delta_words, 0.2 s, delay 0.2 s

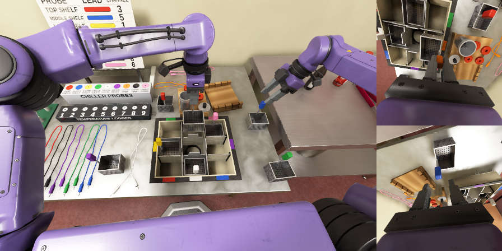R 319 452 432, -39 92 0, 0 0 -100, 46. L 18 391 361, 0 100 0, -4 0 100, 16. Base. Head -6 57. Camera 621, 0 84 54, 100 0 0

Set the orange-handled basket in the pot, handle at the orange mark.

R down 40 tipaway 0 L right 1 down 44 away 2 tipaway 0 close 16 B500500500 E500500
